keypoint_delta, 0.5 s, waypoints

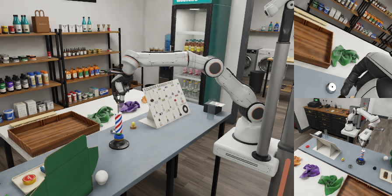R -157 442 1241, -2 100 -3, -45 2 89, 5, tips 24 47 155, 26 83 158, 9 64 89, -14 62 79, -31 60 72. Base. Camera 714, 0 32 95, 100 -1 0

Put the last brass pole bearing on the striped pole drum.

R499509501497501505501500496t502516492i503484491m500499501r500500500l500500500 B500500500
